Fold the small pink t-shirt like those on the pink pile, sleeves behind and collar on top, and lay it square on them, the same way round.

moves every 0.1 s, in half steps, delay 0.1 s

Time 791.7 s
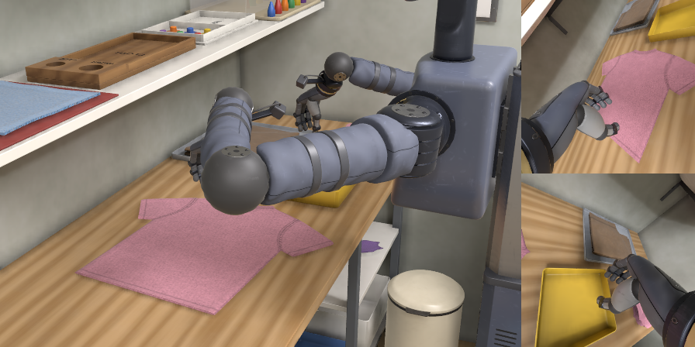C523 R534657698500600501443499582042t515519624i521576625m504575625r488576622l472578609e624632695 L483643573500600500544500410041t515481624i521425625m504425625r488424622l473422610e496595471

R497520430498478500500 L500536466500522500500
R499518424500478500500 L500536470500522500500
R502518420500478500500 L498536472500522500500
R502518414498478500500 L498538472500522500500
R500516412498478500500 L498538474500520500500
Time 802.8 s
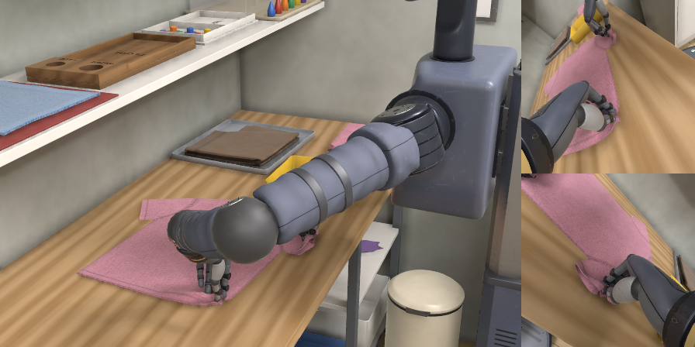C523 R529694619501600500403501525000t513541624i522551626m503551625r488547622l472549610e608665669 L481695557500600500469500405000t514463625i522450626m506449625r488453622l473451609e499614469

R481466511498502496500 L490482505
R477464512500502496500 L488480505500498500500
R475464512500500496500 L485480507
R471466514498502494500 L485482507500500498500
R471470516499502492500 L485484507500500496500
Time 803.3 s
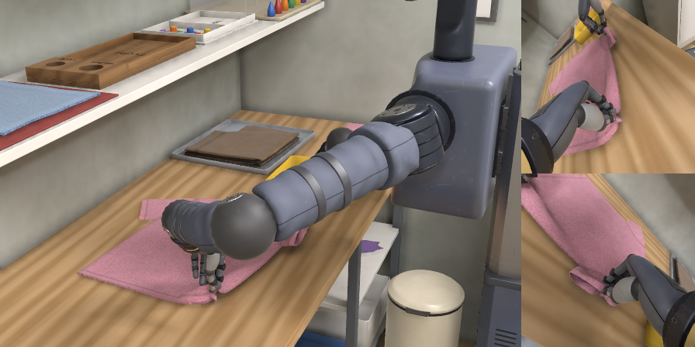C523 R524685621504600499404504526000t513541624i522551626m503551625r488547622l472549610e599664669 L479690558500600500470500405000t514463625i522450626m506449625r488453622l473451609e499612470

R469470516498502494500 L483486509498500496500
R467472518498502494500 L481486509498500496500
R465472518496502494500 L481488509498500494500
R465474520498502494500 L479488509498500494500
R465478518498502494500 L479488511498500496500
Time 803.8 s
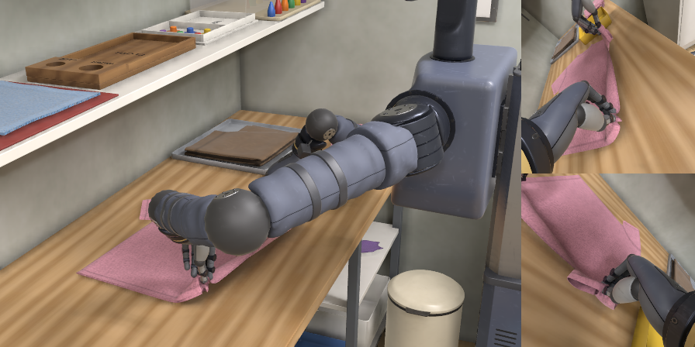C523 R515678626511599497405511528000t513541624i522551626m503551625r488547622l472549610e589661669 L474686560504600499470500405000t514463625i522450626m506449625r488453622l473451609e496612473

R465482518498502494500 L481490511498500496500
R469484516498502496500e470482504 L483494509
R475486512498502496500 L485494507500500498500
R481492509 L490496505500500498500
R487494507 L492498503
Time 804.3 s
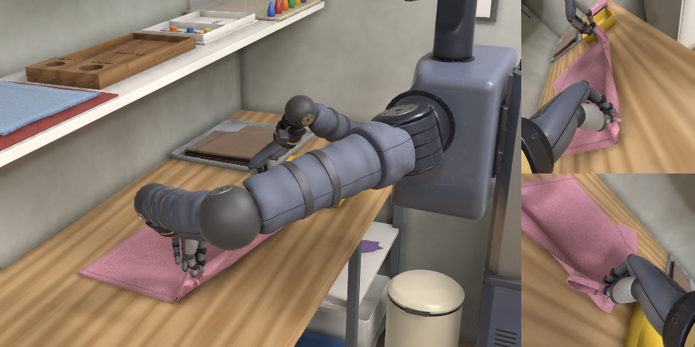C523 R507673630516599495406517529000t513541624i522551626m503551625r488547622l472549610e580657670 L469684563508600498470500405000t514463625i522450626m506449625r488453622l473451609e494613477

R494498504
R498500502500500500500
hold
hold
hold
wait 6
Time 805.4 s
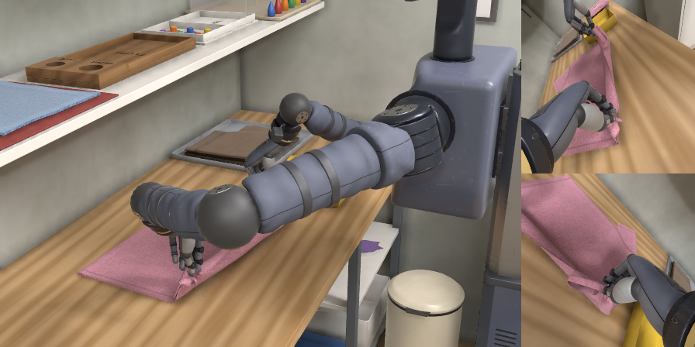C523 R505672631516599495406517529000t513541624i522551626m503551625r488547622l472549610e579656669 L468684563508600498470500405000t514463625i522450626m506449625r488453622l473451609e493613478

R494500504500500498500 L496500502498500498500
R487500507498500496500 L494500504
R477502510498502494500 L490500505
R471504514498502494500 L485500507500500498500
R465506518497502492500 L483502507498500496500e488498521
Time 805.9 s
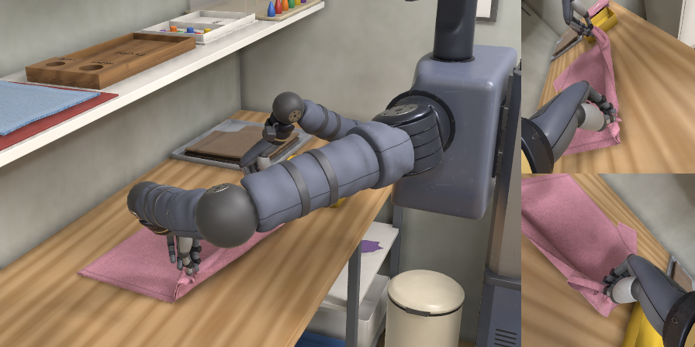C523 R502672633520598494407521530000t513541624i522551626m503551625r488547622l472549610e576655669 L467684564509600497470500405000t514463625i522450626m506449625r488453622l473451609e492613480

R461510519497504492500 L481504509498500494500
R458512521497504492500 L479506509498500496500
R460516521497502490500 L481510509498500496500
R463518519497502490500 L481508509498500496500
R463520517497504490500 L481508509498500496500
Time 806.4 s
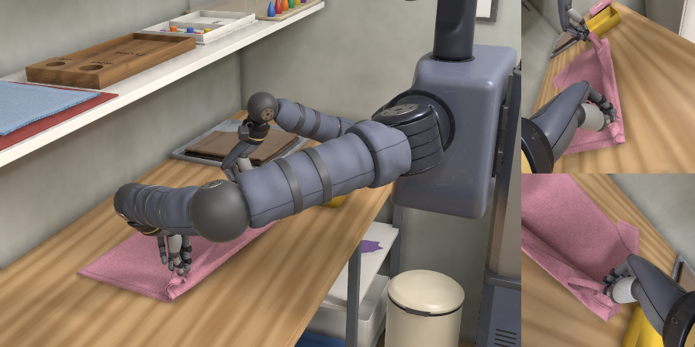C523 R492676638528595490410530531000t513541624i522551626m503551625r488547622l472549610e569652667 L462685566514599496470500405000t514463625i522450626m506449625r488453622l473451609e490614486

R465524520497504492500 L483510507
R467530518499502492500 L483514507
R469532516498502494500 L485514507
R473534514498502494500 L486514505500500498500
R477534512498502494500 L490514503
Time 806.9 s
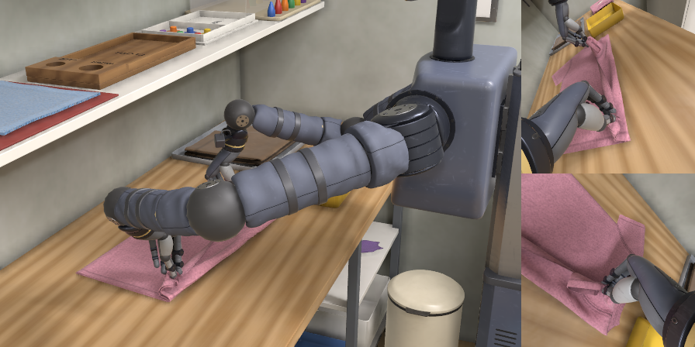C523 R483683643536592487414538533000t513541624i522551626m503551625r488547622l472549610e562649663 L457689568516599495470500405000t514463625i522450626m506449625r488453622l473451609e488617492

R481528509498502496500 L492514503
R487522507498502498500 L494510504
R492516505498502498500 L496506502
L498502500498500500500
hold
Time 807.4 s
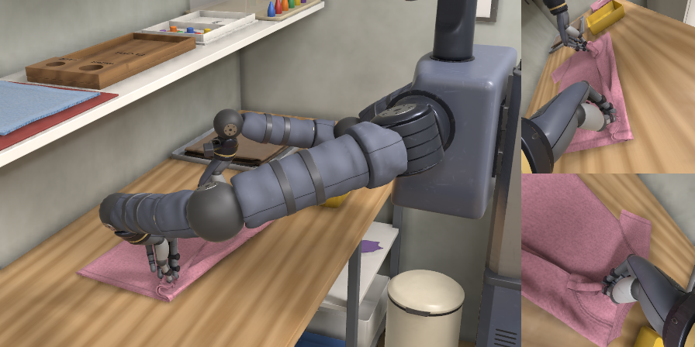C523 R479689645540590484416543533000t513541624i522551626m503551625r488547622l472549610e559647660 L455691569517598495470500405000t514463625i522450626m506449625r488453622l473451609e487619495

R500500500 L500500500500500500500
hold
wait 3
R498500500 L502496498498500494500
R496500502500500498500 L502492496497500490500
R494500504 L504490494495500484500
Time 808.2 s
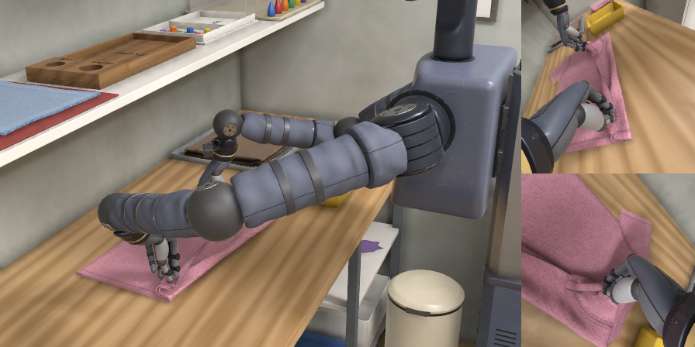C523 R479690645539591484416542533000t513541624i522551626m503551625r488547622l472549610e558647660 L456691568520598494470500405000t514463625i522450626m506449625r488453622l473451609e487619496

R494500504498500498500 L509490491494500477500
R492500503498500496500 L511494489492500473500
R492502503 L513498489492500471500e494506534
R492502503500500498500 L511500489492500473500e494506534
R494502504498500498500 L511500491492500475500e496508534
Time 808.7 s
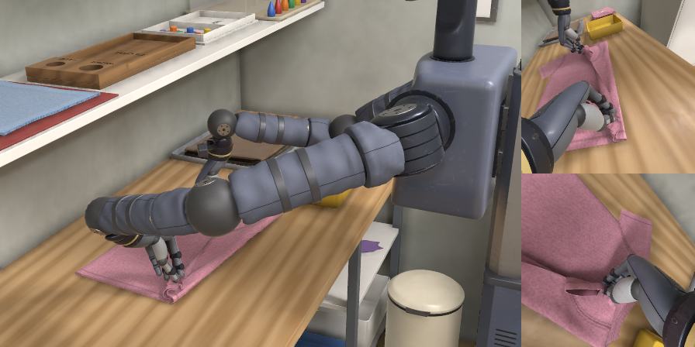C523 R477690646542589484417545533000t513541624i522551626m503551625r488547622l472549610e556645658 L459689566541591488470500405000t514463625i522450626m506449625r488453622l473451609e486620502

R494500504498500498500 L511500493493500479500
R496500502500500498500 L508502495495500486500
L504502496
R500500500
hold
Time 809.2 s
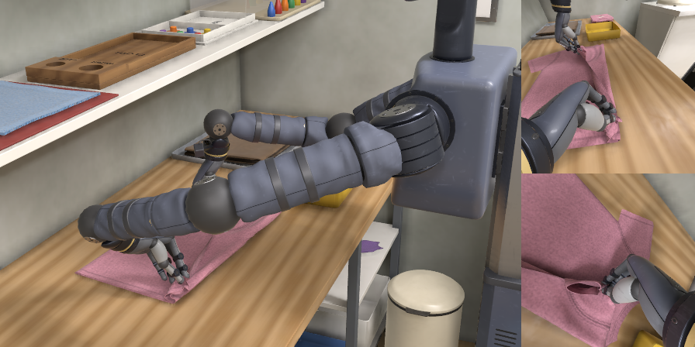C523 R475690646544588483418547533000t513541624i522551626m503551625r488547622l472549610e554644657 L461689564552584484470500405000t514463625i522450626m506449625r488453622l473451609e486622508

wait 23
L498498500t506463481i497520490m499509495r500498500l499498501
L496498500t503482491i499502498m498497498r500492500l498493501
L494498500502500502500t502508499i499484501m498481501r499477501l498481501
L494498500t501520500i499479500m499477500r499475500l500475500
L492498499500502502500t501526501i499481499m500481500r500482500
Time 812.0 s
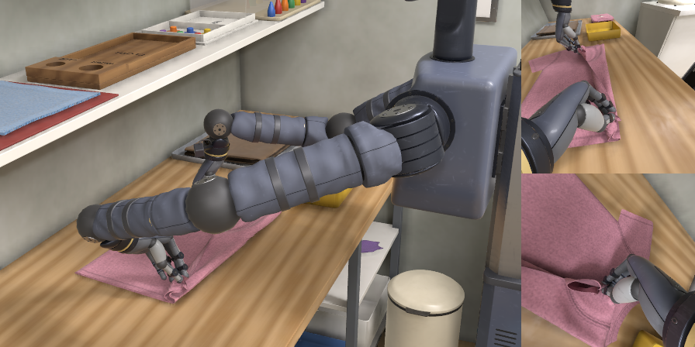C523 R475690646544588483418547533000t513541624i522551626m503551625r488547622l472549610e554644657 L460689564552584484470500405001t514460622i521445626m504442625r487443622l471443610e485622508

L492498501500502504500t500515501i500487499m500491500r501491499
L492498501t500504500i500494499m500498500l501496499
L492496501i500498500
L494496502502500502500
hold
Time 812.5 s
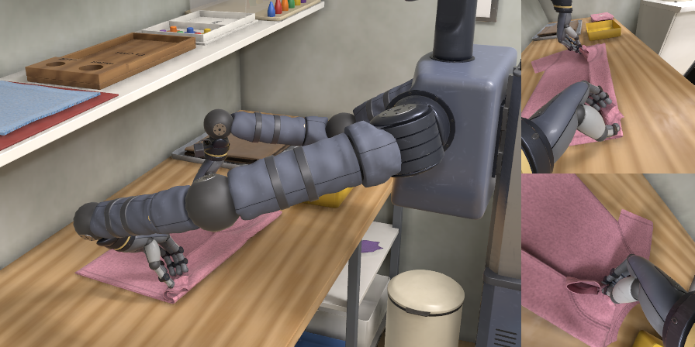C523 R475690646544588483418547533000t513541624i522551626m503551625r488547622l472549610e554644657 L458689564550585484469500405043t515482624i521424625m504424625r488424622l472423609e485622510

L498500500
hold
hold
hold
L494496502500500504500
L488490505501500508500
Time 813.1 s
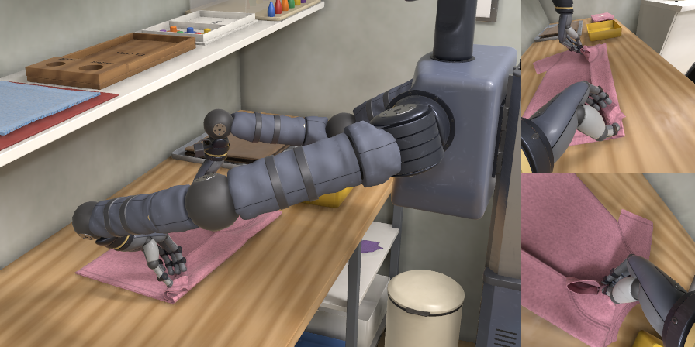C523 R475690646544588483418547533000t513541624i522551626m503551625r488547622l472549610e554644658 L457688564549586485469500405042t515482624i521424625m504424625r488424622l472422609e485622510

L479484509503500514500
L475480512505498518500
L471476514507498521500
L469476516506500523500
L469476516506500523500
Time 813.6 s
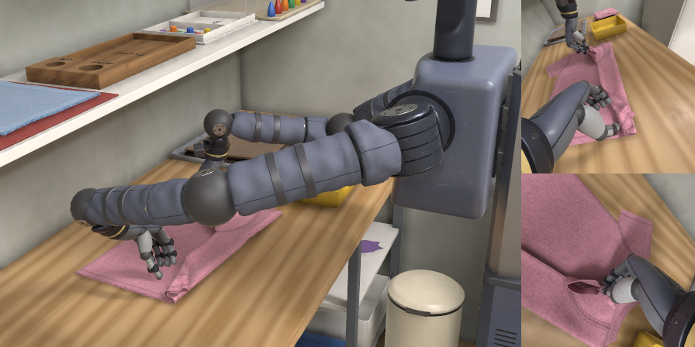C523 R475690646544588483418547533000t513541624i522551626m503551625r488547622l472549610e554644657 L451684567537592488470500405042t515482624i521424625m504424625r488424622l472422609e484618508

L469478516508500523500
L471478516509500521500
L477482514507500519500e496480494
L481486511505500516500e496484494
L487490507503500512500
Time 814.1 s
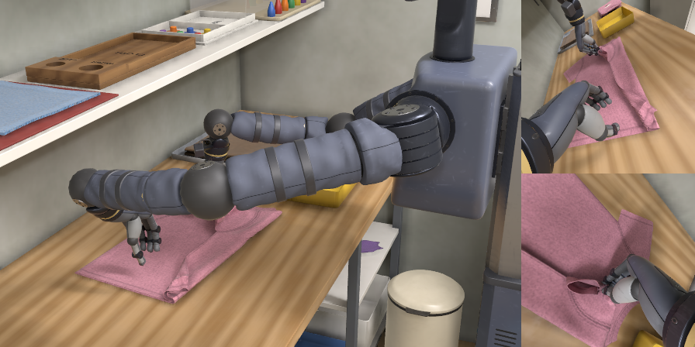C523 R475690646544588483418547533000t513541624i522551626m503551625r488547622l472549610e554644657 L443679571518598494470500405042t515482624i521424625m504424625r488424622l472422609e484614506

L494496504
L498498500
hold
hold
L508500499500500502500t500492500i500508500m500508500r500509500l500509500
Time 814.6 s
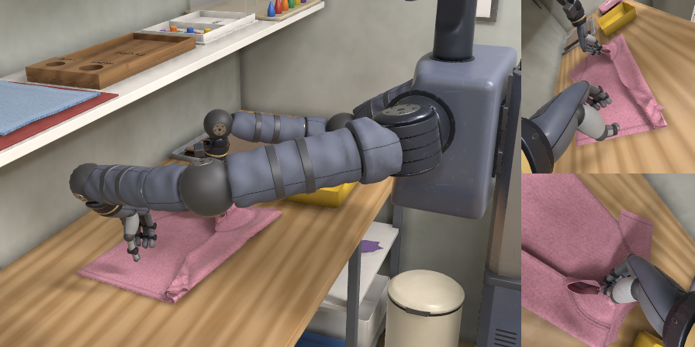C523 R475690646544588483418547533000t513541624i522551626m503551625r488547622l472549610e554644657 L441678572513599496470500405042t515482624i521424625m504424625r488424622l472422609e484613505

L519502493t500496500i500501500m500501500r500505500l500505500
L527502488502498504500t501484497i500507499m500504499r500505500l500505500
L535504484502498506500t500497500i500505500m500505500r500505500l500505500
L545506483503498508500t500499501i500504501m500504501
L554508480503498510500t499501502i500503501m500504501
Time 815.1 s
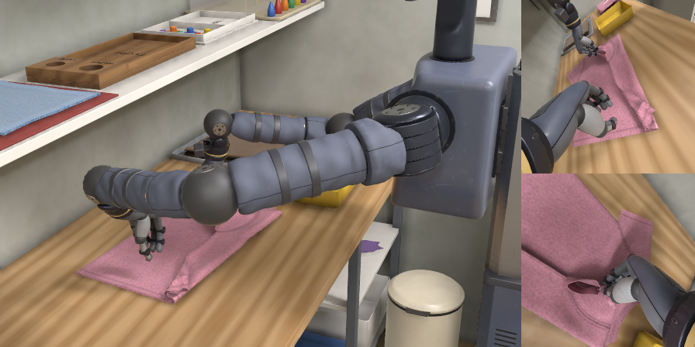C523 R475690646544588483418547533000t513541624i522551626m503551625r488547622l472549610e554644657 L447678570509600497471499404024t516471623i521433625m504432625r488433622l472431609e485613497

L558510478503498512500t500498500i500502500m500501500e525488432
L560510478503496510500t501483495i500511497m500506498e527486436
L560512476504496506500t500499500i500502500m500501500
L560514476t500494498i500504499m500502499
L560516476t499507502i500496501m500499501
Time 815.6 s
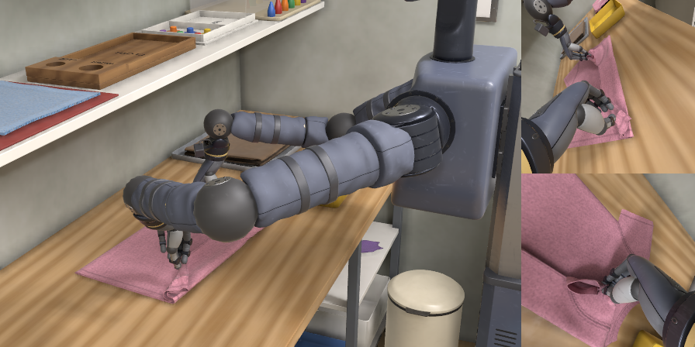C523 R476690646544588483418547533000t513541624i522551626m503551625r488547622l472549610e554644657 L462682564500600500474500403013t515465623i521439625m504436625r488435622l472433609e492610479

L560516476500498500500
L552520480
L539524485500498500500
L527530490
L516534495500498500500
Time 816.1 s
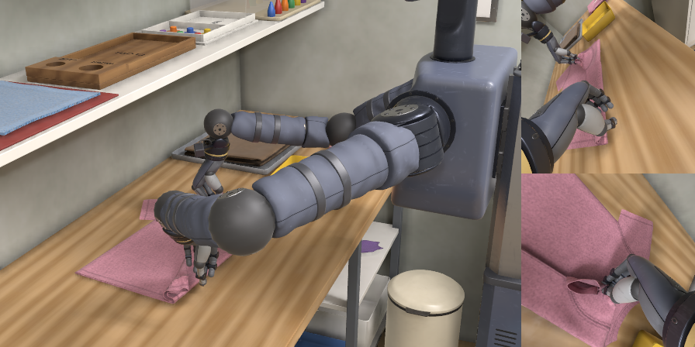C523 R476690646544588483418547533000t513541624i522551626m503551625r488547622l472549610e554644658 L475687558500600500476500403019t515470624i521436625m504435626r488435622l472433609e498611470

L510532497500498500500e500506502
L508524499e498502504
L502512500
hold
hold
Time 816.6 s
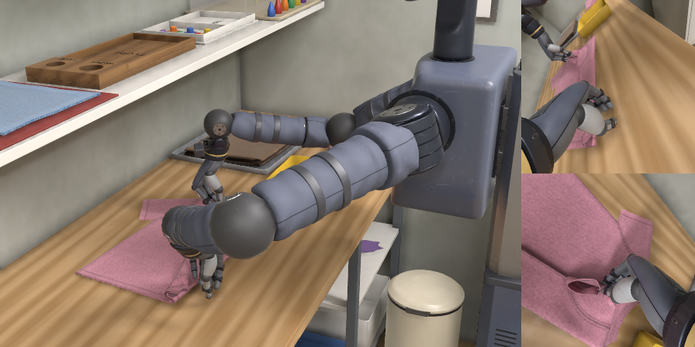C523 R475690646544588483418547533000t513541624i522551626m503551625r488547622l472549610e554644658 L477693558500600500476500403019t515470624i521436625m504435626r488435622l472433609e499612470

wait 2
L498498502
L494498504
L490500503
L488500505
L488500505
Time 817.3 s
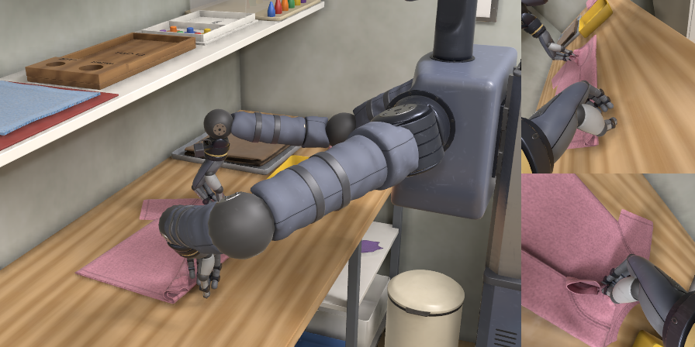C523 R475690646544588483418547533000t513541624i522551626m503551625r488547622l472549610e554644657 L476693558500600500477500403019t515470624i521436625m504435626r488435622l472433609e498613470

L485500507
L481500507
L479500509
L475500510
L473500510
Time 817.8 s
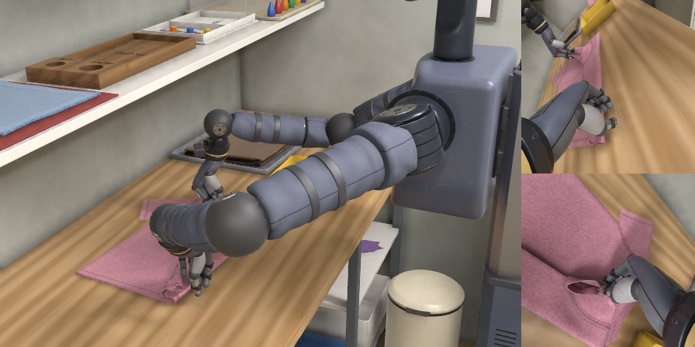C523 R475690646544588483418547533000t513541624i522551626m503551625r488547622l472549610e554644657 L471693560500600500476500403019t515470624i521436625m504435626r488435622l472433609e496614473

L471500510
L471500512
L471500510
L471500510
L471500508
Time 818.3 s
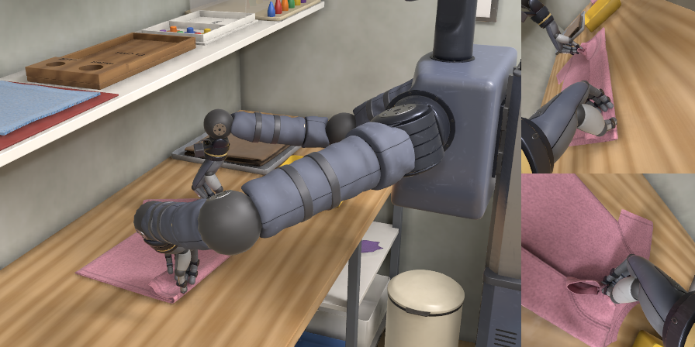C523 R475690646544588483418547533000t513541624i522551626m503551625r488547622l472549610e554644658 L463693563500600500476500403019t515470624i521436625m504435626r488435622l472433609e494615478

L471500510e488500521
L469500510e488500523
L469498510t500501500e490502521
L471500508e493504520
L471500510e492506522
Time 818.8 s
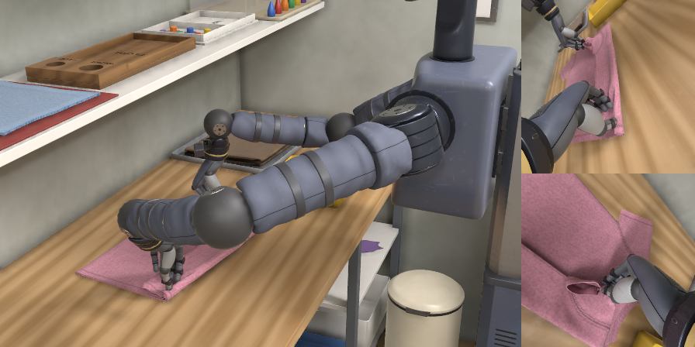C523 R475690646544588483418547533000t513541624i522551626m503551625r488547622l472549610e554644658 L455693566500600500476500403019t515470624i521436625m504435626r488435622l472433609e491616484

L469500510e492506524
L469500510e490506527
L471500508e492504524
L471498508e492504524
L474498506e492504524
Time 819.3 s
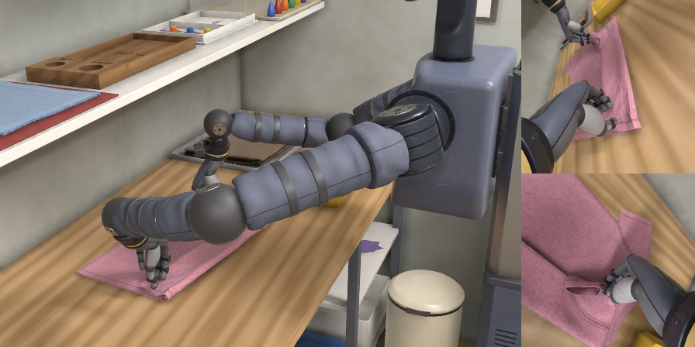C523 R475690646544588483418547533000t513541624i522551626m503551625r488547622l472549610e554644658 L447693568500600500476500403020t515471624i521436625m504435626r488435622l472433609e488618491

L477498506e494504522
L480500505e497504518
L482502505e497504518
L484500505e497502516
L488498505e497502514
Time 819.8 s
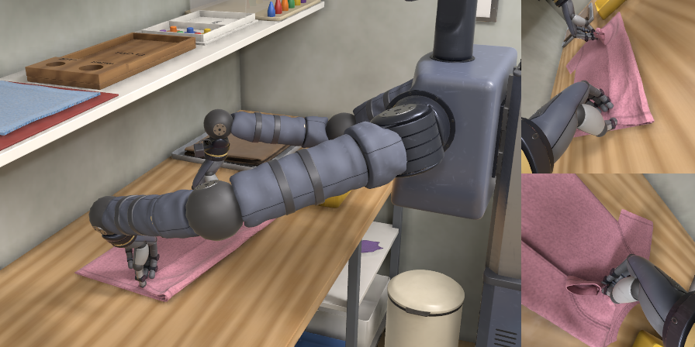C523 R475690646544588483418547533000t513541624i522551626m503551625r488547622l472549610e554644658 L441693570500600500476500403020t515471624i521436625m504435626r488435622l472433609e487619497

L490500501e499500508
L494500502
hold
hold
L500500500
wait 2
L504500498
